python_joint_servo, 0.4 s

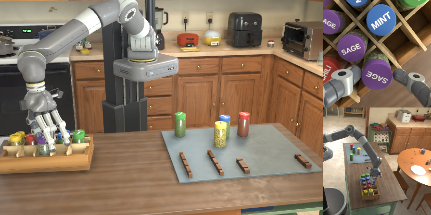R joints 47 58 -43 75 23 75 -125, 275 -633 119, 4 1 -100, 99 13 4, 47, tips 0 -36 176, 30 95 176, 0 34 178, -30 96 176. Torso joints 885. Base. Camera 1414 -1100 660, -69 63 -35, 67 74 0
arm.servo_j([0.826, 1.018, -0.758, 1.306, 0.397, 1.304, -2.187])
arm.gripper.move(0.047)
arm.move_thumb(0.000, -0.036, 0.176)
arm.move_index(0.030, 0.095, 0.176)
arm.move_middle(0.000, 0.034, 0.178)
arm.move_ring(-0.030, 0.096, 0.176)
torso.move(0.885)
base.move(0.000, 0.000, 0.000)

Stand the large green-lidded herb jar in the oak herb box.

arm.gripper.move(0.056)
arm.move_thumb(0.000, -0.041, 0.176)
arm.move_index(0.030, 0.123, 0.159)
arm.move_middle(0.000, 0.039, 0.178)
arm.move_ring(-0.030, 0.123, 0.158)
